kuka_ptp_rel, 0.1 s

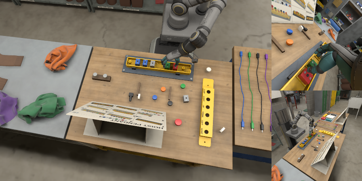R joints -77 47 -89 103 11 59 74, 482 -23 81, 11 -4 -99, 16 -99 6, 50, tips 13 9 105, 20 71 106, 5 71 105. Torso joints 389. Base. Camera 1037 -60 1035, -37 -12 -92, -16 98 -7

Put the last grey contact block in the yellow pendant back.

PTP_REL {A1 1.17, A2 -2.57, A3 2.39, A4 -0.78, A5 -0.56, A6 -3.34, A7 -5.14}
GRIP(54.4)
